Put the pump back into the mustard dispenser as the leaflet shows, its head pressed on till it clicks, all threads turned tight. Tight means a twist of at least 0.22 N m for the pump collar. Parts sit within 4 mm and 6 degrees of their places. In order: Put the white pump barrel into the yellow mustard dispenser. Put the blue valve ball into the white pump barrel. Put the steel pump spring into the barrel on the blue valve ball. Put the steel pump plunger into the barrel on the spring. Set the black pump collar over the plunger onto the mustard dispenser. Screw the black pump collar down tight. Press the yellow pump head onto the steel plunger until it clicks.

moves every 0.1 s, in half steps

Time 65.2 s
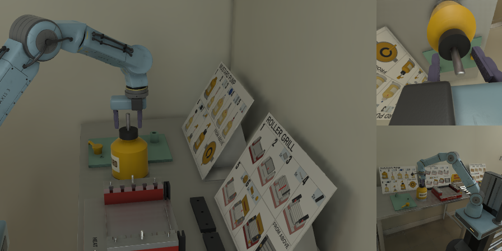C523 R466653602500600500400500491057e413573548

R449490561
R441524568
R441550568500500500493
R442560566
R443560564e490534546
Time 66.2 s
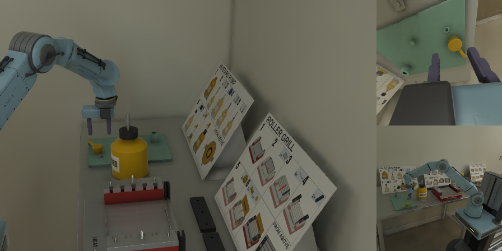C523 R436676637500600499400500491050e403589572

R478524525
R491510511
hold
R500500500
hold
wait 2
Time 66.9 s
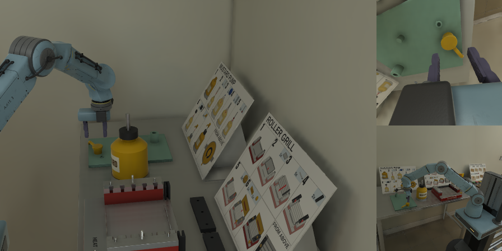C523 R433680640500600500400500491050e402592575

R500514500
R498528499
R498540499
R498544499
R498540499
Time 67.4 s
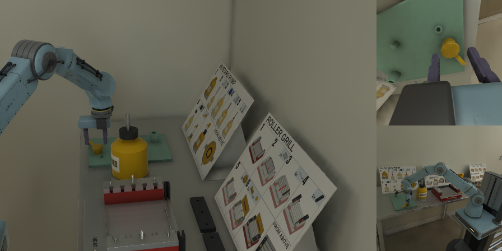C523 R433688640500600500400500491050e402595577

R497530501
R497518501
R498510499500500500460
R498502499500500500460
R498500499500500500460
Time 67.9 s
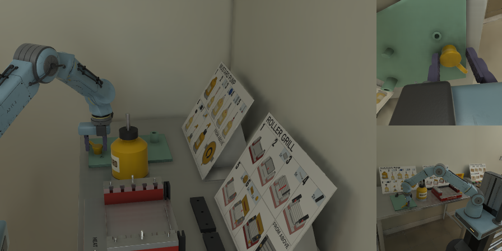C523 R433692640500600500400500491042e402597578

R497498501500500500460
R500498500500500500490
R500500500500500500490
R500500500500500500490
hold
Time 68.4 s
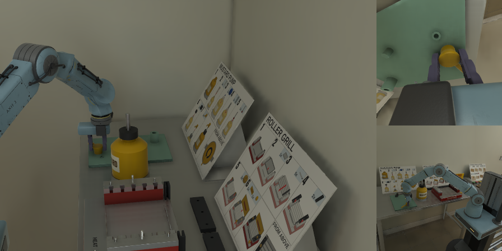C523 R432692640500600500400500491033e402597578

hold
hold
R503482499e506490492
R504460495500496500500
R516438479500482500500
R529428465500468500500
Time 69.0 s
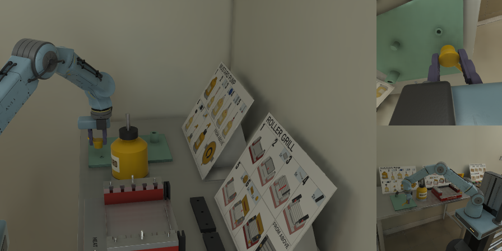C523 R434684638501600500401501485033e403592574

R537418455500460500500
R538418453500458500500
R536418453497458501500
R538418453497458501500e518460445
R536418455500458500500
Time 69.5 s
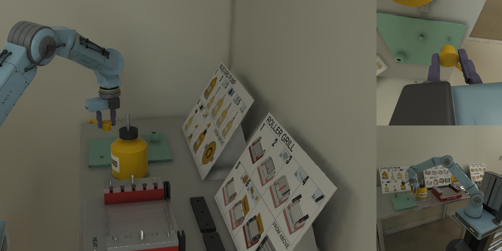C523 R444661625500600500415500447033e408579560

R538418453500456500500
R539418452498456499500
R542422451498456499500
R543430447499454502500
R543442447499452502500
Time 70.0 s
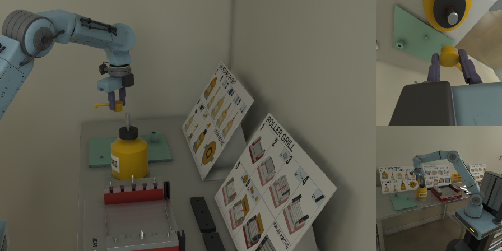C523 R455640612500600500445500417033e410570546

R538468453500460500500
R527492464500470500500
R518502479498484499500
hold
hold
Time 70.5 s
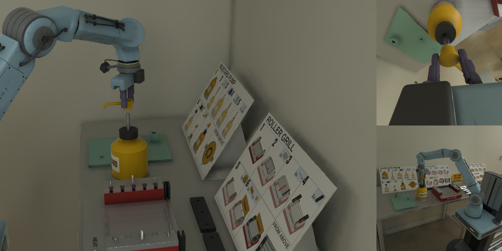C523 R461636603501600499466499406033e412568541

hold
R500502500
hold
R500502500
R500508500
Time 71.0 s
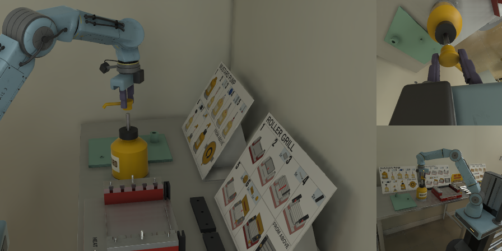C523 R461636604501600499465499406033e412568541

R500514500
R500516500
R500514500e511504496
R500514500e511504496
R501514498e504504500
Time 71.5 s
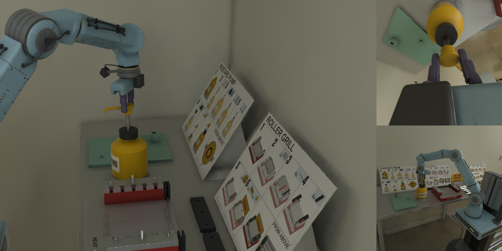C523 R461640604501600499465499406033e414569540

R500516500
R500518500
R500524500
R499526502
R499526502501500503500
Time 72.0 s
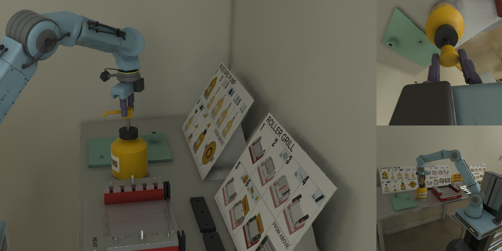C523 R461643604501600499465499406033e414570541

R500518500
R502512501
R502506501
R500504500
R500502500
hold
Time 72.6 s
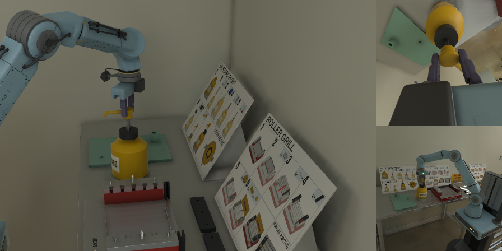C523 R461643604500600499465499406033e415570541

hold
R500502500500500500511
hold
hold
hold
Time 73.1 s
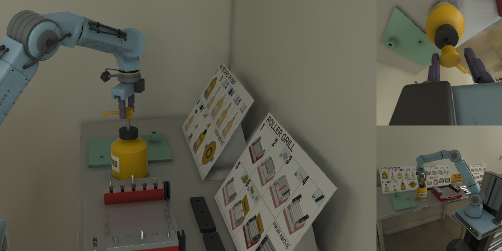C523 R461643604500600499465499406045e415570541

R501490503
R502476505
R493456497
R478436479
R467426466
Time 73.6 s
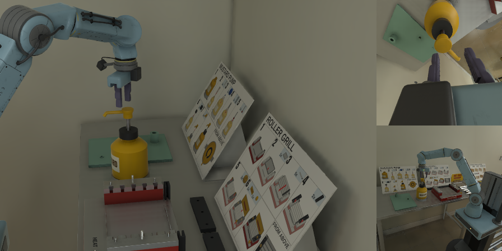C523 R458631601500600499465499406045e411566539

R465426460
R468436464500500500528
R475452472
R486470483
R494488493
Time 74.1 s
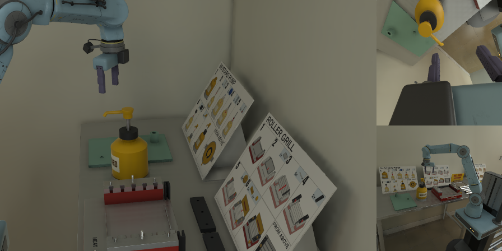C523 R452618594500600500465500406071e402558530

R498496499
hold
hold
hold
hold
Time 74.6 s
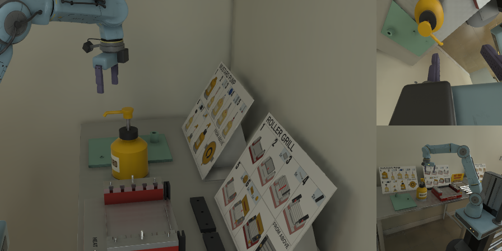C523 R452618594500600499465499406072e401558530

hold
hold
hold
hold
hold
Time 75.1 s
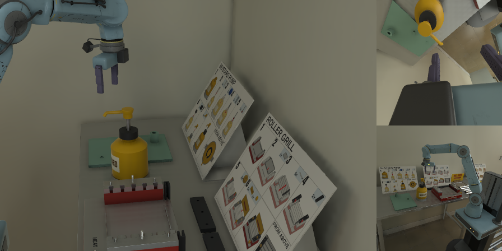C523 R452618594500600499465499406072e402558530

done
